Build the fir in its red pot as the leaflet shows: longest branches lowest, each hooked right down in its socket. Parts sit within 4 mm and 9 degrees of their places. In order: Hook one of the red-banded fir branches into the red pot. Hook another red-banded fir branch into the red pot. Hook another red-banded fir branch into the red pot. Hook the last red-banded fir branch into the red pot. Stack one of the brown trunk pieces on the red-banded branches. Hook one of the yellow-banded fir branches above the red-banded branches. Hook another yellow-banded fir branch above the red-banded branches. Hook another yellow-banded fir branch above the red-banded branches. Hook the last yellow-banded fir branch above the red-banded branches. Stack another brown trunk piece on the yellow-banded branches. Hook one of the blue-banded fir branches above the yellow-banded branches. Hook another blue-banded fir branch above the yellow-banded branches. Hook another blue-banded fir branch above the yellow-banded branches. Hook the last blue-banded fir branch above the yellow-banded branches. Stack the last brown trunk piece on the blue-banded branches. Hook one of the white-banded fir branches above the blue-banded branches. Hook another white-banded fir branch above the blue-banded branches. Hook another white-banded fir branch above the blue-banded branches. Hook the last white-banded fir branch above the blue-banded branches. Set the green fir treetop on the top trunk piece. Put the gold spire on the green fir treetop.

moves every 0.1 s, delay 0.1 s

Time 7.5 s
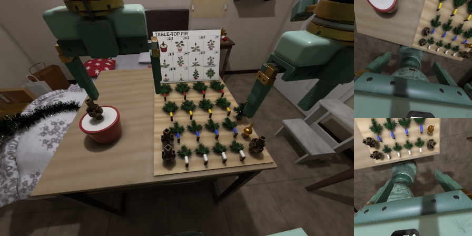C548 R547545294500600500599500516110e614518286 L474540301500600501599500516110e408494272 E491548

hold
R500496499e501495497 L500496499e501491495
R500488498e502485493 L500488498e504478488
R500480497501500500500e502476490 L501479497501500500500e505470485
R500477497e501473490 L501476497e505471487
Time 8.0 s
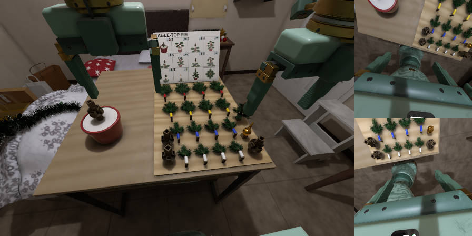C548 R547544295500600500599500516110e614518286 L474539302500600501599500516110e409492270 E491548

R500478499e501474491 L500478500e504475491
R500484502e501479493 L499485502e503481495
R500493503499500500500e501488496 L499494502e502490498
hold
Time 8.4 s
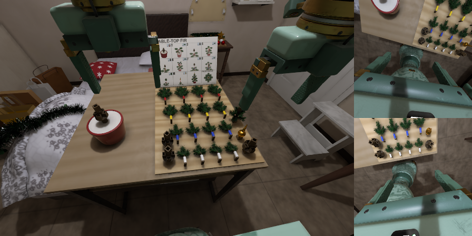C548 R546545299501600501599499516110e614516287 L473540306500600501599500517110e410490270 E491548

hold
L500499500500500500500
hold
hold
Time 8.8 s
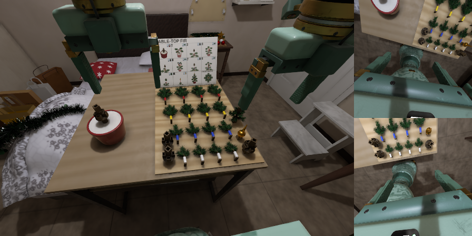C548 R546545299501600500599499516110e614515286 L473540307500600501599500516110e410490270 E491548

B501497494
B504491484
B508483472
B511476460
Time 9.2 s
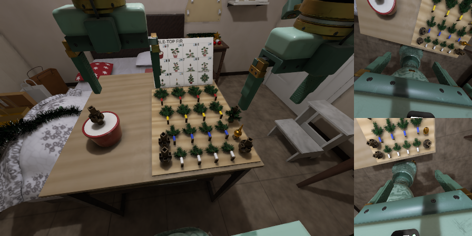C548 R546545299501600500599499516110e613515287 L473540307500600501599500516110e410490269 E491548

B513470448
B515465439
B516461432
R501500499 B518457427
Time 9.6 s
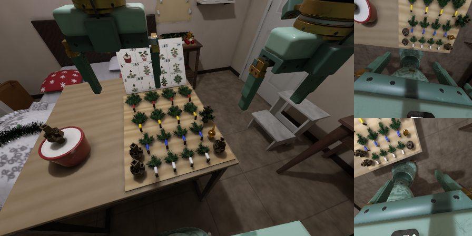C548 R546545299501600500599499516110e610515288 L473540307500600501599500516110e407490267 E491548

B519455423
B518454422
B518455423
B518457427
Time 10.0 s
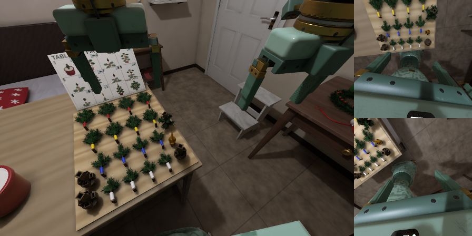C548 R546545299501600500599499516110e609515288 L473540306500600501599500516110e407490266 E491548

B517460432
B515465439
B513470449
B510476459
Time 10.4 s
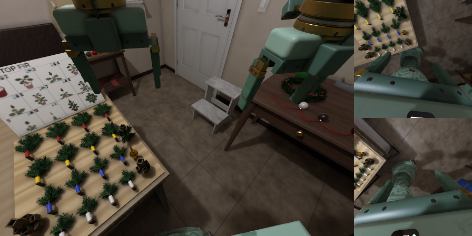C548 R546545299500600500599500516110e610515287 L473540306499600501599500516110e407490267 E491548

B507483471
B504491483
hold
hold
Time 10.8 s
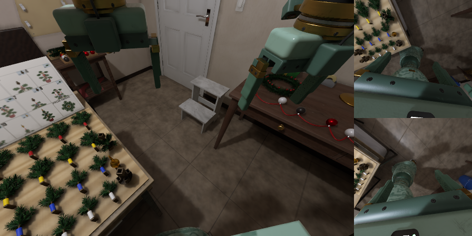C548 R546545299500600500599500516110e613515286 L473540306499600501599501516110e410490270 E491548

hold
hold
hold
hold
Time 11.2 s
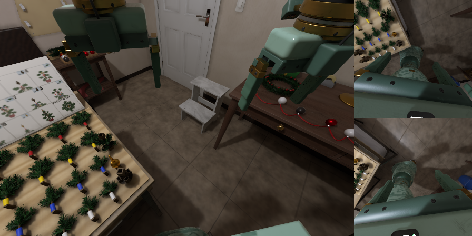C548 R546545299501600500599500516110e614515286 L473540306500600501599500516110e410490270 E491548

hold
E506499
E525496
E555491
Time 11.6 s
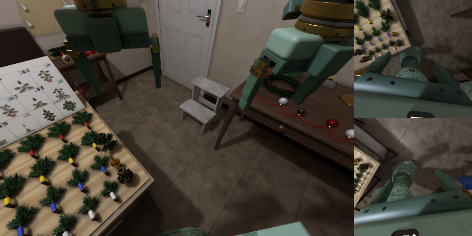C548 R547545299501600500599499515110e615515285 L474540307500600501599500515110e411490271 E492548

E588485
E618480
E638476
E648475
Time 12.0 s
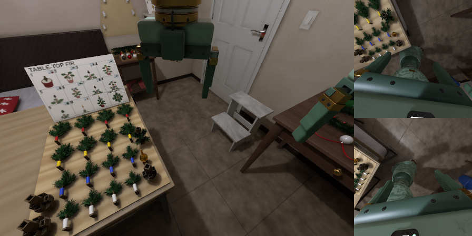C544 R570547275501600500597499477110e627517238 L504542310500600501597500478110e433491300 E513544

E646475
E631478
E605482
E571488
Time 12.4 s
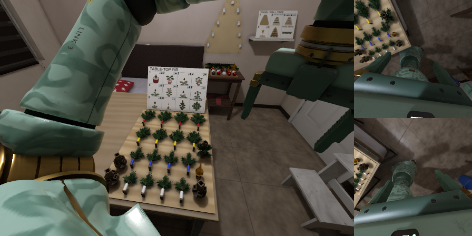C538 R584549225500600500567499426110e610519161 L550544291501600501567500426110e486493324 E548538

hold
hold
hold
hold
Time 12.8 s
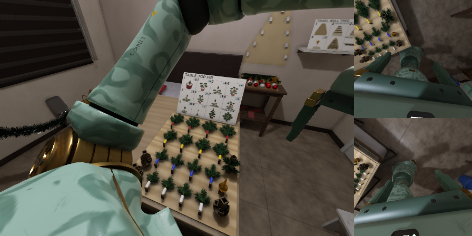C537 R582550210500600499552499415110e596520142 L561545280501600501553500415110e504494324 E559536

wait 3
L500499501
L504498509499499499500
L511497524497498496500
L517496543495497494500
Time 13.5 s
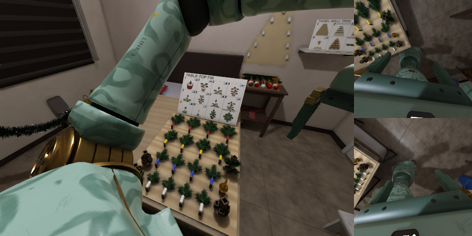C536 R582550209500600500552500415110e596520142 L563544283502600500553499415110e504495325 E559536

L520498563493494492500
L517503584494492491500
L509511604495489492500
L494522622497486493500
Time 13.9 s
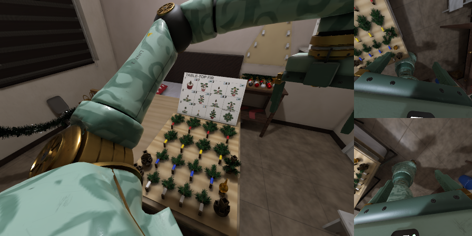C536 R582550209500600500552500415110e596520142 L570545313514599491560485421110e497504337 E559536

L473535633499484495500
L449547636501483499500
L426556629503482503500
L407559614504482506500
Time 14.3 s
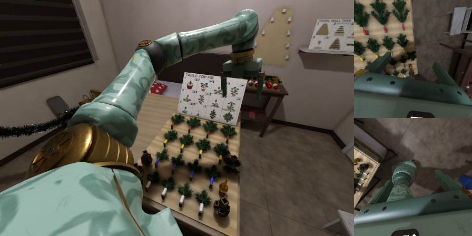C537 R582550209500600500552500415110e596520142 L555562368519598493576480438110e479522351 E559536

L395557594504484509500
L394550571503486510500
L404540550502488510500
L422529532502491509500
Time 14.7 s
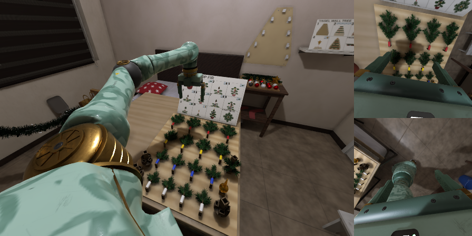C537 R582550209500600500552500415110e596520142 L511585405508600499590493456110e458536355 E559536

L448518518501495507500
L475508508
hold
hold
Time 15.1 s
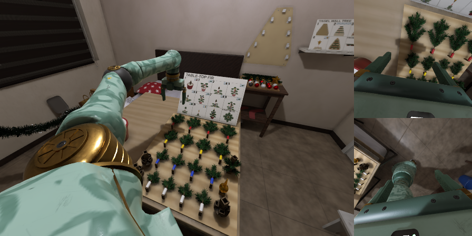C537 R582550209500600500552499415110e596520142 L493592411500600499592500462110e450540354 E559536

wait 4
L500499499
hold
L500499499
hold
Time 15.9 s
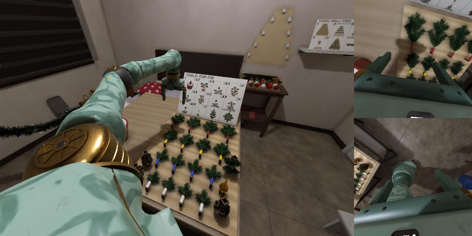C537 R582550209500600499552499415110e596520142 L493591411500600500592500462110e450540354 E559536

hold
L500507500500500500460
L500517500500500500460
L499534500501499500460
L499549500501499500460
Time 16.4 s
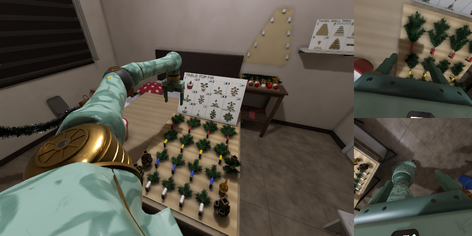C537 R582550209500600499552499415110e596520142 L493595411500600500592500462070e450541354 E559536

L499552500500500500470
L500548500500500499500
L500535500
L499521500
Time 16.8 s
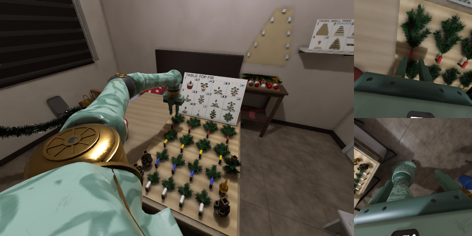C537 R582550209500600499552499415110e596520142 L493616411500600500593500462028e451546354 E559536

L499509499
hold
hold
hold
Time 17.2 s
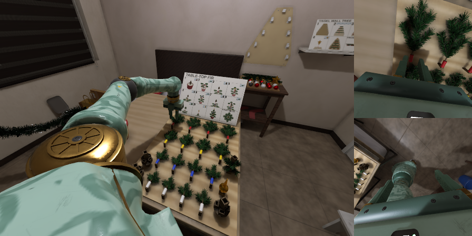C537 R582550209500600499552499415110e596520142 L493621411500600500593500463028e452548354 E559536

L498506498
L496514496
L496519496
L497520498500499500500
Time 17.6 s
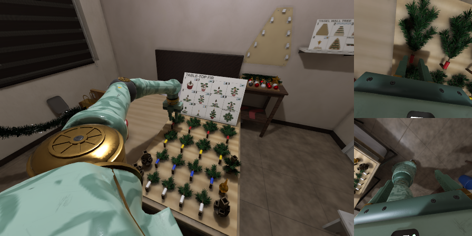C537 R582550209500600499552499415110e596520142 L492625410500600500593500462028e452549354 E559536

L499517500
L500513500e506502501
L499507500
hold
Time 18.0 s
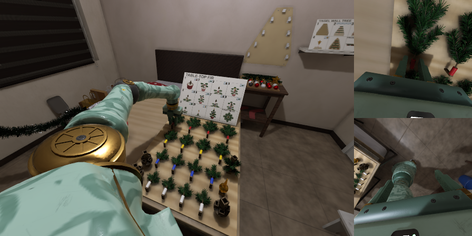C537 R582550209500600499552499415110e596520142 L491632410500600500593500463028e453551354 E559536

hold
L500499499500500500472
hold
hold
hold
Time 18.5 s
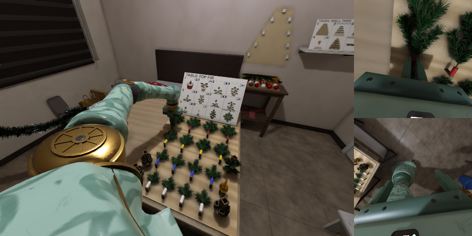C537 R582550209500600499552499415110e596520142 L491632410500600500593500463010e454551354 E559536

hold
L500500500
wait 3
L500492500
L498482500
L488470498
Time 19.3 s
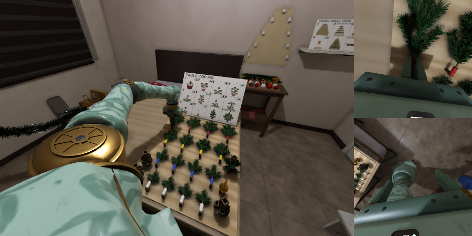C537 R582550209500600499552499415110e596520142 L492631410500600500593500463010e453551354 E559536

L476461496
L463458494500500500500
L454459493
L448462493
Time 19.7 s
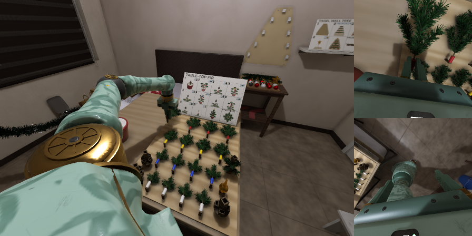C537 R582550209500600499552499415110e596520142 L483616409500600501593500463010e441546351 E559536

L446464492
L445467492500501500500
L444469492
L442470491e471504479
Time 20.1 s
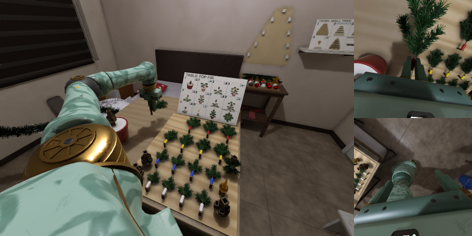C537 R582550209500600499552499415110e596520142 L460601406501600501593500463010e423544343 E559536

L442471491e476505480
L442473492500500500500e479503481
L442475492e483501484
L447479492
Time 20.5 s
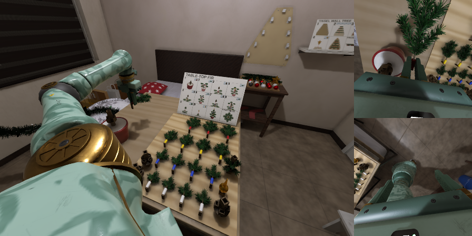C537 R582550209500600499552499415110e596520142 L436589402502600502593499462010e412546334 E559536

L455484493
L468490495
L480496497
L490499499
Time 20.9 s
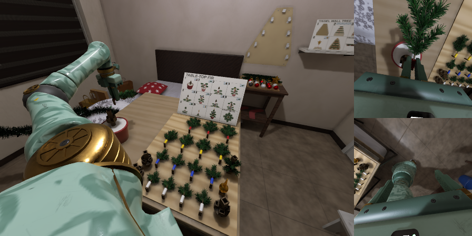C537 R582550209500600499552499415110e596520142 L418582399502600501593499463010e407545329 E559536

hold
hold
hold
L498505497
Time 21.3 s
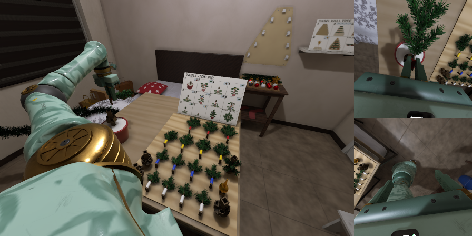C537 R582550209500600499552499415110e596520142 L415582399501600501593499463010e407545329 E559536

L497512495500499500500
L496520495e495511494
L496525495500499501500e495513493
L497525496e496512494
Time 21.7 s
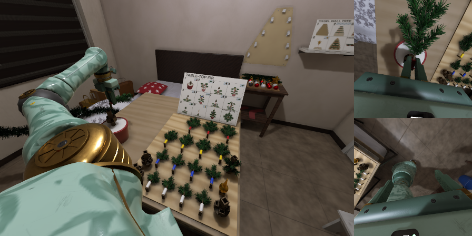C537 R582550209500600500552499415110e596520142 L414588397501600501593499464010e405548327 E559536

L499520498
L500515499
L499512500
L499511500
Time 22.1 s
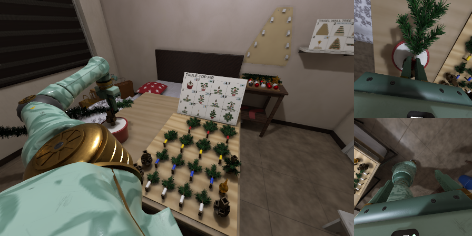C537 R582549209500600499552499415110e596519142 L413596396500600501593500464010e404551325 E559536

L500510499
L500509500
L500507500
hold
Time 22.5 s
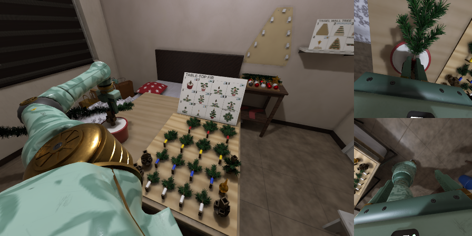C537 R582549209500600499552499415110e596519142 L413601396500600501593500464010e404553324 E559536

hold
hold
L500500500
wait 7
L500500500500500500518
hold
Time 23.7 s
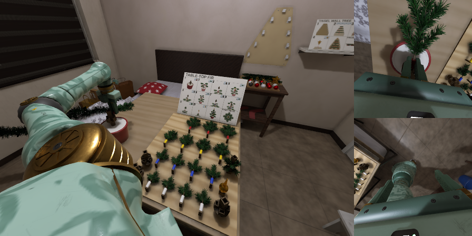C537 R582549209500600499552499415110e596519142 L413601396500600501593500464010e404553325 E559536

L500500499
L500500499
hold
hold
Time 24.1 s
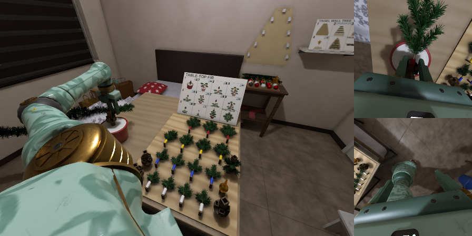C537 R582549209500600499552499415110e596519142 L413601396500600501593500464028e404553324 E559536

L500498500
L500491500
L501484500
L507477499
L517474500
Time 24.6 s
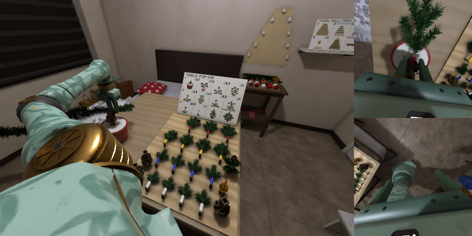C537 R582549209500600499552499415110e596519142 L413598396500600501593500464028e404551325 E559536

L535480501
L552489501e511494514
L561499501e514497516
L564505501499501499500e518497519
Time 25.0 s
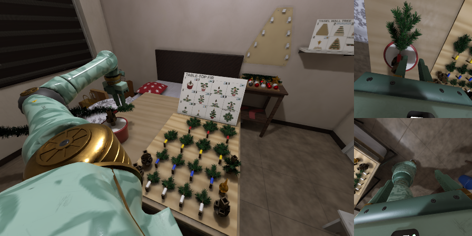C536 R582549209500600499552499415110e596519142 L427589397500600501593501464028e406547328 E559536

L563510501
L563513501
L563515501
L562517501
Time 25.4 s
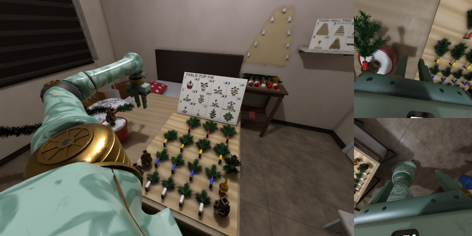C537 R582549209500600499552499415110e596519142 L455593397500600501593500463028e415545337 E559536

L561519501
L561520501500501500500
L560522502
L560523502e545499519
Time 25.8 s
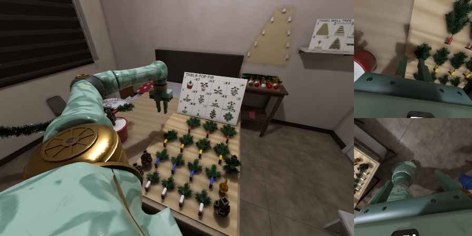C537 R582549209500600499552499415110e596519142 L481601398499600500593501463028e430544347 E559536

L559526502
L556526503
L548529502
L538526502
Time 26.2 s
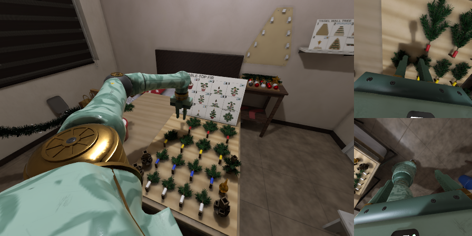C537 R582549209500600499552499415110e596519142 L506612399499600500593501462028e451545354 E559536

L522521501
L510514501
L503507501
hold
